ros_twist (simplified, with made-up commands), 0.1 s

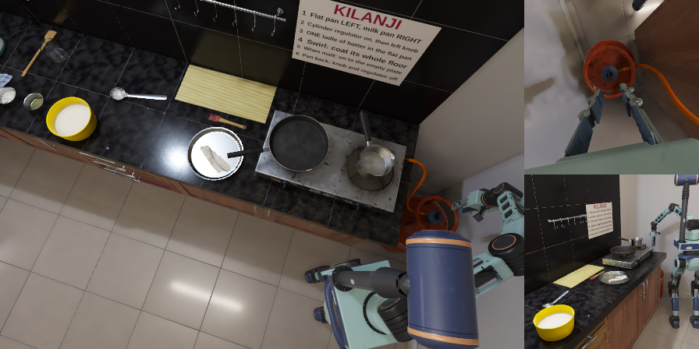R 553 306 835, -1 0 -100, -87 49 1, 36. Base. Camera -363 218 2244, 5 28 -96, 98 -20 0

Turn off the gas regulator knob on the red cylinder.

twist: {linear: {x: 0.012, y: -0.001, z: -0.254}, angular: {x: 0.01, y: -0.01, z: -0.04}}
gripper: {position: 0.036}
cmd_vel: {linear: {x: 0.000, y: 0.000}, angular: {z: 0.00}}
